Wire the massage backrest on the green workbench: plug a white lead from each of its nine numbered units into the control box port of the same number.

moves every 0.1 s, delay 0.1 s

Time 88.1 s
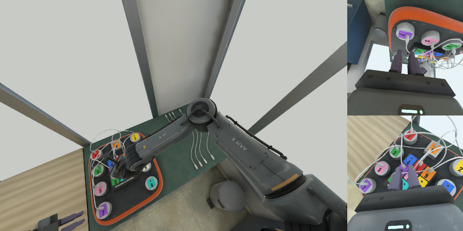C555 R418664284433572519526499597019e525579306 L401665230555577534447500585019e380574141

R509483531500506501500 L515482504500512499500
R510489535500508501500 L523488508500515499500
R513496538501509501500 L531495510500519499500
R514499541501511501500e514497507 L537499512501523498500
R515500539501513502500e512498506 L543500513501525498500
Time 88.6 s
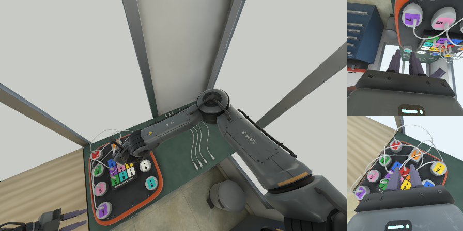C555 R424658302435570528539499592026e534576311 L413658233563575517473500596026e378585152

R515499536501513502500 L546500512500525498500e495526549
R516500531501513501500 L550501510499526498500e496515555
R516500526501513501500 L552500509500526499500e498508559
R518500521501513502500 L555500508500526499500e502502563
R519501516501513502500 L557500506499526498500e506494568
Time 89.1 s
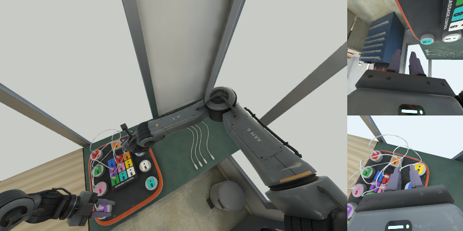C555 R432657320442568545561500579026e539577313 L440658239566573485522500598026e376593183

R520501513501513501500 L560500503499525498500e512489572
R519500511501513501500 L561499499499525499500e519484572
R518499508501513501500 L563500495499525499500e528483573
R518501507501513501500 L563500491499525498500e538491572
R515501505501512501500 L559500488499523498500e543492564
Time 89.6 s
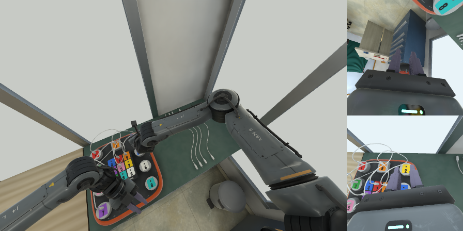C555 R442657325452566558577500564026e541580313 L470658239555571457561500579026e385587215

R512500505501510500500 L552500487499520499500e544497552
R507500505501508500500 L542499487500516499500e539501539
R504500506501507500500 L534500487500513499500
R500501507501505500500 L523500488500509500500
R497500508501503500500 L515500489499506500500
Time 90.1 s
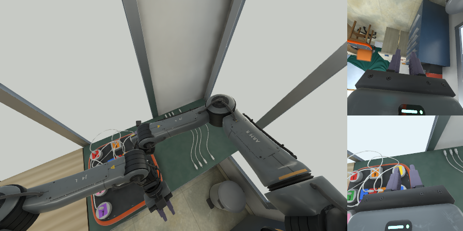C555 R448658329463564567587500549026e539585312 L497658232536570438586500551026e409586243

R497500508500502500500 L508499492
R497500505 L504500494500501499500
R498500503 L501500497
L500500499500500500500
hold
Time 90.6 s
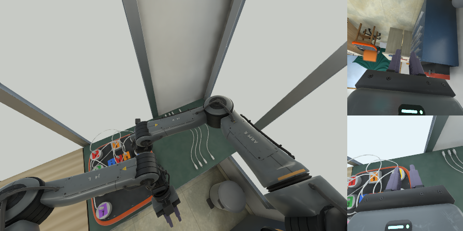C555 R446658332464564568589500546026e538585311 L501658228534569437588500547026e411587244

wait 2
B501499500
B503494500
B508484500
B513473500
B518463500
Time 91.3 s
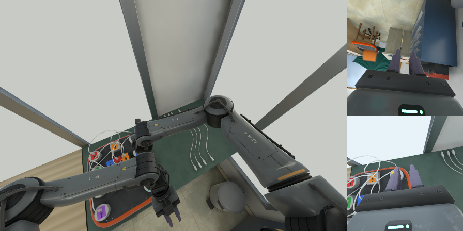C555 R446658332464564568589500546026e538585310 L500657228534569436588500547026e410587243

B522454500
B526448500
B528445500
B528444499
B527444499
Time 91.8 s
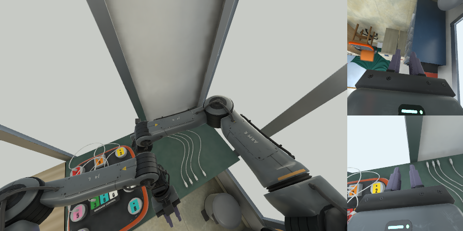C555 R446658332464564568589500546026e538585311 L501658229534569437588500547026e411587244

B526448500
B523454500
B519461500
B514470500
B509481500
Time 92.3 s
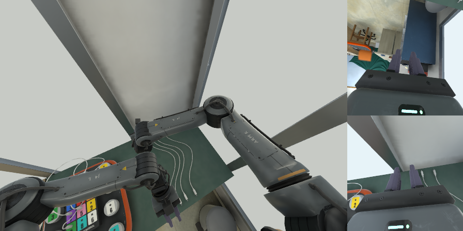C555 R447658332464564568589500547026e537585310 L501658229534569437588500547026e410587243

B504492500
hold
hold
hold
hold
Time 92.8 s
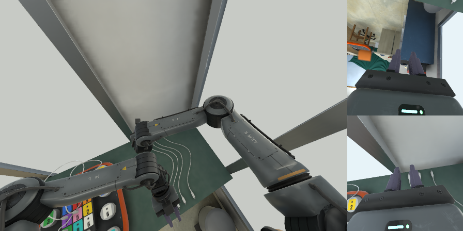C555 R446658332464564568588500547026e539585311 L501658228534569436588500547026e411587244

hold
hold
R500508500 L500507500
R500517500 L500517500
R499532499 L500530499
R499544500 L500541499
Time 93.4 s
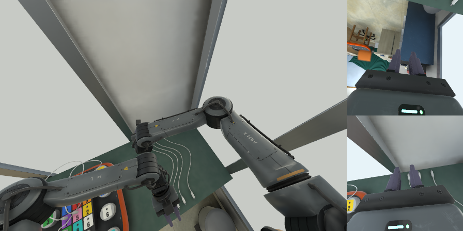C555 R446663332464564568589500546026e537588310 L501663229534569436588500547026e412591244

R500551500 L500548499
R500553500 L500550500
R499552500 L499550500
R499548499 L499546499
R500536499 L500534500
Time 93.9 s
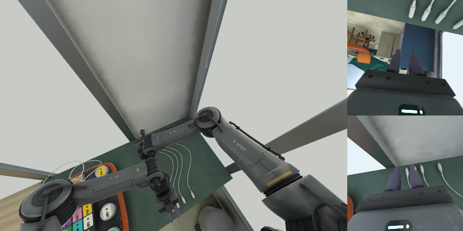C555 R446691332465564568589500546026e531599304 L500689228534569436588500547026e420604244

R500523500 L500521500
R500511501 L500510501
hold
hold
hold
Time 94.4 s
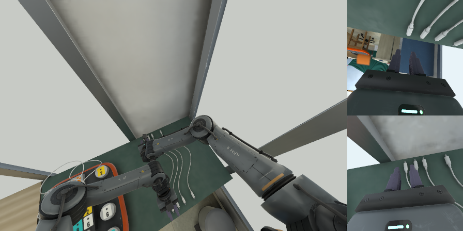C555 R446699332464564568589500546026e529603302 L500697228534569436588500547026e422607243

R498502503 L498503504
R496506507 L496507508
R494510511 L494513511500501501500
R493514513 L493517513
R494516511 L494519512
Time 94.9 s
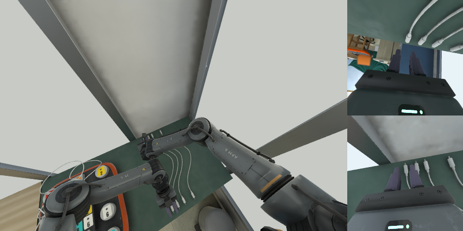C555 R444703336464564568589500546026e528604300 L498701232533570436589500546026e424607244

R496515507500499500500 L495519508
R498511504 L498515504
R500508502 L500510502
R500504500 L500505501
hold
